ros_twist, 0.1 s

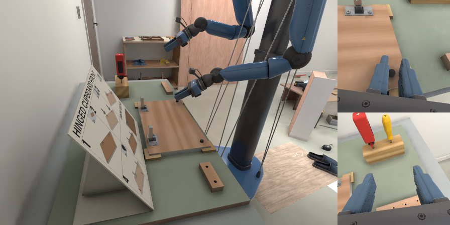R 392 -274 265, 78 -24 -57, -30 -95 0, 64. L 416 -40 68, 72 -39 -57, -47 -88 0, 21. Base. Camera 821 769 483, -35 -80 -49, -92 38 4

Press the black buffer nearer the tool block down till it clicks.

right_twist: {linear: {x: 0.000, y: 0.000, z: 0.000}, angular: {x: 0.00, y: 0.00, z: 0.00}}
right_gripper: {position: 0.064}
left_twist: {linear: {x: 0.000, y: 0.000, z: 0.000}, angular: {x: 0.00, y: 0.00, z: 0.00}}
left_gripper: {position: 0.000}
cmd_vel: {linear: {x: 0.000, y: 0.000}, angular: {z: 0.00}}
